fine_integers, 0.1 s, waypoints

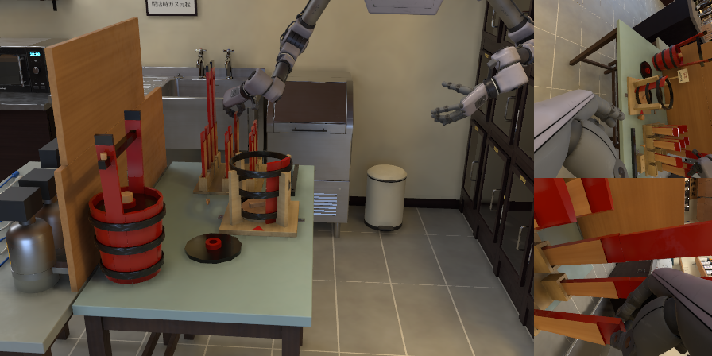R 144 -593 217, -65 -16 -74, 23 -97 0, 3, tips 15 36 124, 21 54 125, 5 53 125, -12 41 57, -27 39 53. L 278 163 364, -30 -95 -8, -72 17 67, 96, tips 15 12 123, 26 -105 124, 5 -106 125, -16 -106 122, -40 -102 103. Base. Camera 2154 190 795, -89 -29 -37, -31 95 0
14422,-59319,21715,28359,3364,-10954,314,1462,3570,12368,2104,5419,12545,500,5349,12466,-1159,4113,5708,-2745,3892,5278,27820,16329,36353,14095,-8973,4032,9600,1508,1203,12308,2592,-10548,12442,500,-10625,12529,-1612,-10635,12168,-3973,-10206,10316,0,0,0

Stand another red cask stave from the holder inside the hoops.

14415,-59362,23737,28321,3592,-10949,0,2007,7264,10407,1903,3205,11437,500,3656,11411,-1150,4156,5668,-2740,3973,5109,27809,16276,36342,14110,-8950,4037,9600,1500,1197,12309,2592,-10542,12444,500,-10619,12530,-1612,-10633,12168,-3972,-10202,10319,-20,-24,4
